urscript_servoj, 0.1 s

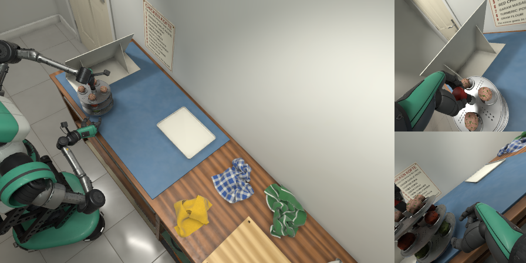R joints 43 27 -75 128 -31 -82 148, 458 62 55, 62 71 -33, 75 -66 0, 29, tips 15 16 124, 15 78 126, 6 43 74, -10 40 66, -21 39 59. L joints 144 22 -122 93 98 -101 123, 534 152 207, 1 3 -100, -37 -93 -3, 17, tips 15 -35 123, 24 -67 125, 5 -67 125, -10 -43 56, -22 -42 51. Torso joints 206. Base. Camera 227 -820 1354, 42 31 -85, 74 -65 13
servoj([0.7442, 0.4783, -1.3067, 2.2408, -0.5384, -1.4245, 2.5878]) # right
rq_move(177) # right
set_thumb([0.015, 0.016, 0.124]) # right
set_index([0.015, 0.078, 0.126]) # right
set_middle([0.006, 0.043, 0.074]) # right
set_ring([-0.010, 0.040, 0.066]) # right
set_little([-0.021, 0.039, 0.059]) # right
servoj([2.5122, 0.3829, -2.1321, 1.6193, 1.7101, -1.7609, 2.1510]) # left
rq_move(209) # left
set_thumb([0.015, -0.035, 0.123]) # left
set_index([0.024, -0.067, 0.125]) # left
set_middle([0.005, -0.067, 0.125]) # left
set_ring([-0.010, -0.043, 0.056]) # left
set_little([-0.022, -0.042, 0.051]) # left
set_torso([0.206])
set_base([0.000, 0.000, 0.0000])

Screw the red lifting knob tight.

servoj([0.7417, 0.4804, -1.3094, 2.2450, -0.5434, -1.4263, 2.5892]) # right
set_thumb([0.015, 0.017, 0.124]) # right
servoj([2.5264, 0.3788, -2.1250, 1.6147, 1.7133, -1.7802, 2.1420]) # left
rq_move(249) # left
set_thumb([0.019, -0.066, 0.107]) # left
set_index([0.021, -0.050, 0.119]) # left
set_middle([0.005, -0.050, 0.117]) # left
set_ring([-0.010, -0.043, 0.055]) # left
set_little([-0.021, -0.041, 0.052]) # left
set_base([0.000, 0.000, -0.0002])
